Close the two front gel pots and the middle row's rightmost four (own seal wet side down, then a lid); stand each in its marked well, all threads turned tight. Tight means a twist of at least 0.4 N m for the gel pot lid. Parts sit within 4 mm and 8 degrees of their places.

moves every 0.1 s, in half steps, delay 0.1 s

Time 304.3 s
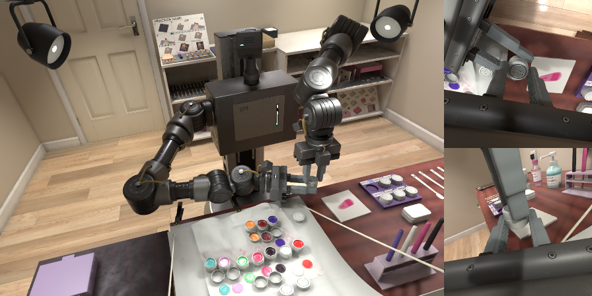C535 R557641396598500480480502402030e425642399 L554637396501600500600499508030e584553456

L501500501501612501500e501502499
L500500500500612500500e503504497
L500500500500610500500e503502497
L501500501500610500500e500500500
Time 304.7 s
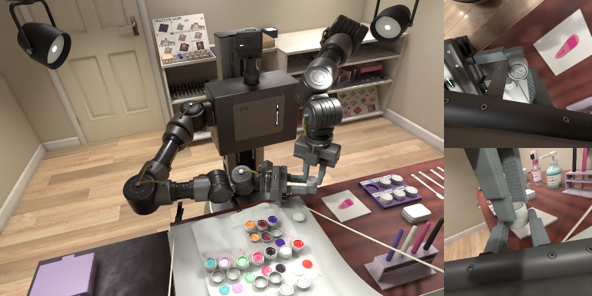C535 R557641396598500480480502402030e425643399 L554637396500600500570500428030e584553456

L501500501501610501500e497500500
L501500501503610500500e499502499
L501500501501606499500
L501500501500570500500e497500500
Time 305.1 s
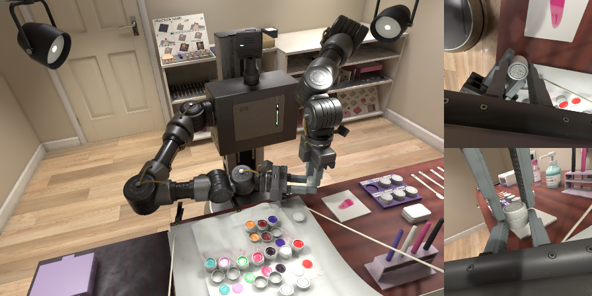C535 R557641395598500479479502402030e426643399 L554637396500600500511500401030e585553456

L500500503500532500500
hold
hold
hold
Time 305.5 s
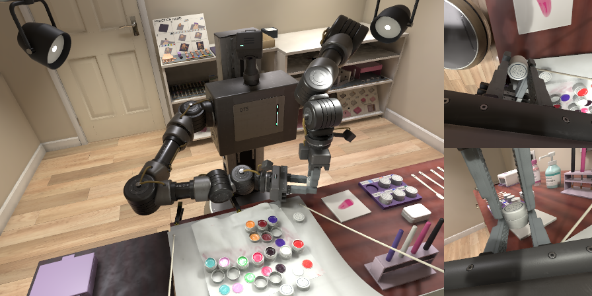C535 R557641395598500479479502402030e426643399 L554637396500600500489500401030e585553456

L501500501501524499500
L501500501501548499500e499500499
L501500501500562500500
L499500501500560500500
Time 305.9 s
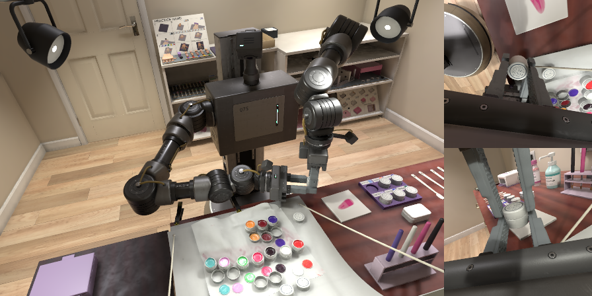C535 R557641395598500479479502402030e426643399 L554637396500600500466500406030e584553456

L500500503500540500500e497500500
hold
hold
L501500501501504501500
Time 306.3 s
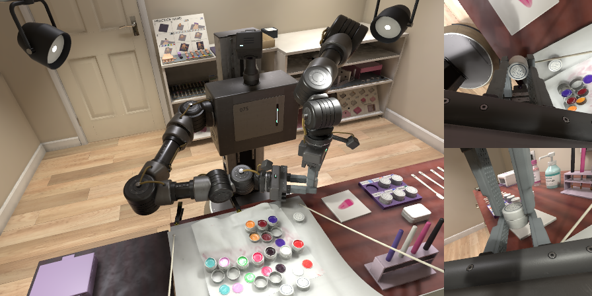C535 R557641396598500479479502402030e426643399 L554637396500600500451500413030e584553457

hold
hold
L500500500501526499500
L500500500501550499500
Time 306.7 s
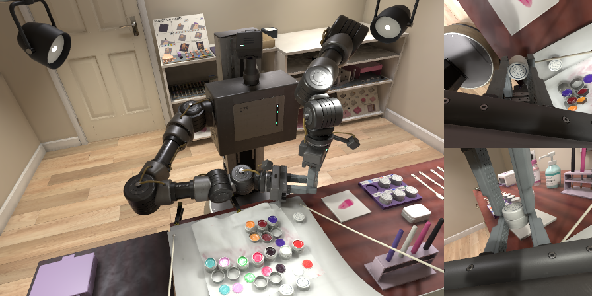C535 R557641396598500479479502402030e426643399 L554637396500600500449500414030e585553456

L500500503500562500500
L500500503500560500500
L501500501500540500500
hold
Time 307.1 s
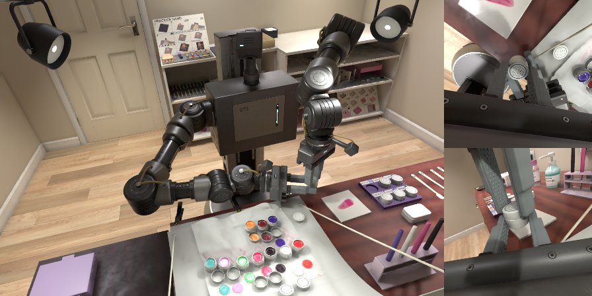C535 R557641396598500479479502402031e426643399 L554637396500600500421501439030e583552458

L500500500
hold
hold
R501498501500498500514
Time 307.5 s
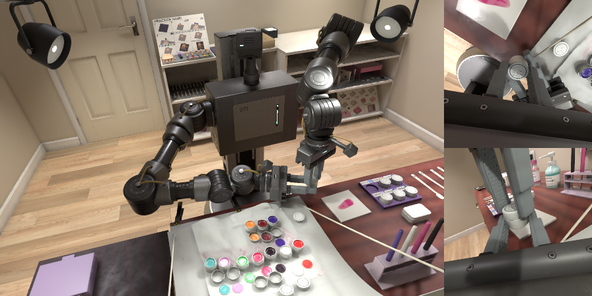C535 R557641395598500479479502402030e426643399 L554637396500600501419501441030e582552458

hold
hold
R499500501
hold
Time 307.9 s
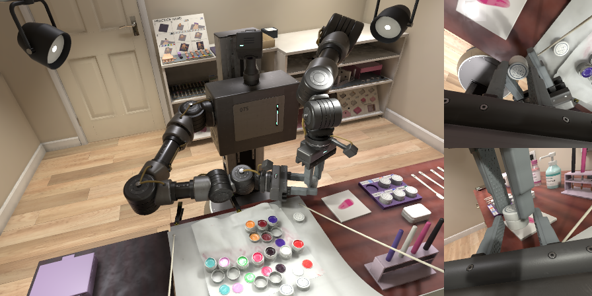C535 R557641396598500480480502402044e426642399 L554637396500600501418501442030e582551458

hold
R490500502
R473500506
R450496511
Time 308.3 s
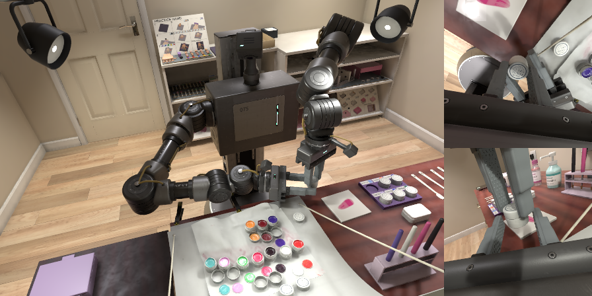C535 R555641396598500480480502402044e425642399 L554637396500600501419501442030e582551458

R430486515
R420466517 L504498501500476500500
R423444516e423448538 L511500502500434500500
R443446513e441448530 L521500503500402500500
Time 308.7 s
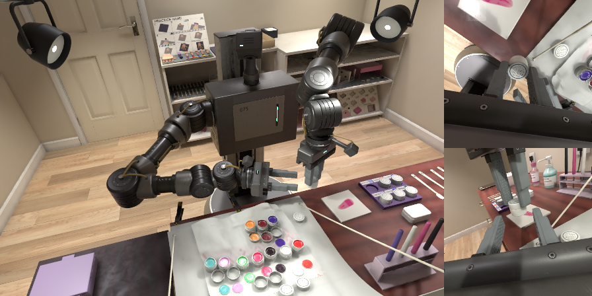C535 R541636399598500480480502402044e412640405 L554637396500600501426501433030e582552458

R475470507e471470514 L533502505500392500500
R496494502e494494503 L547504505499390499500
Re499496499 L557504506500388500500
R500500500 L566504508500388500500
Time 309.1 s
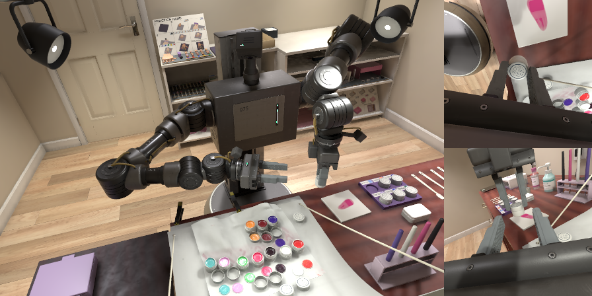C535 R536631400598500480480502402044e404633409 L562637397500600500492500400030e591553456

L573504509501388499500
L578504512501388499500
L580504510500388497500
L580504510499388499500
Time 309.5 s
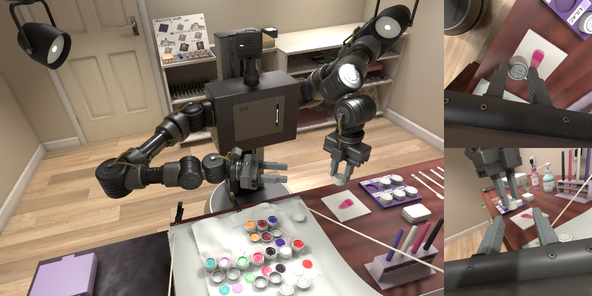C535 R536631400598500480480502402044e404632409 L576638399500600501565501424030e605557456

L580504510500388500500
L575504509500388500500e557516511
L571504508501388499500e547512510
L563504508501388499500e535504515
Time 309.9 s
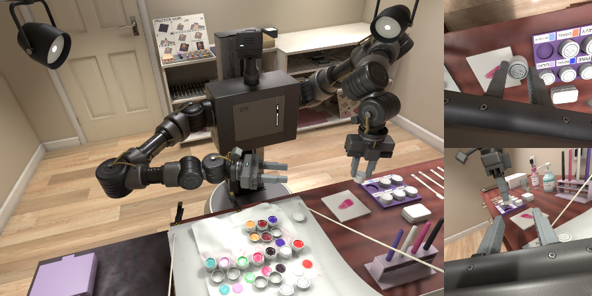C535 R536631400598500480480502402044e404632409 L592639401500600500600500493030e618561458

L553504507500388497500e532506513
L540502507499388499500e520502513
L529500504499388499500e516502509
L517500502500412500500e510504504
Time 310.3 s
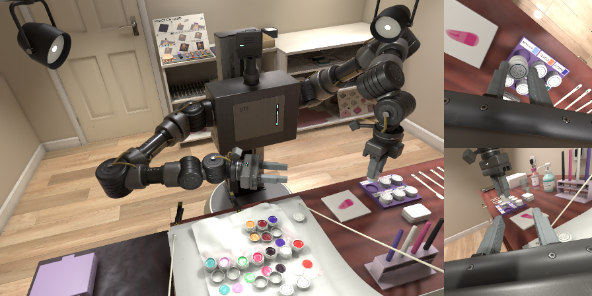C535 R536631400598500480480502402044e404632409 L602640403500600500575500566030e625562460

L506500500500454500500
hold
L499500501500498500500
hold
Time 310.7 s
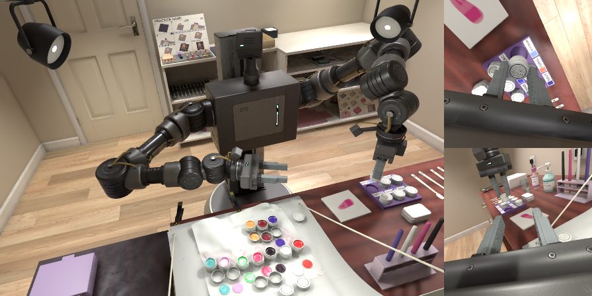C535 R536631400598500480480502402044e404632409 L603640403500600500552500585030e626562461

hold
hold
L501520501
L501542501
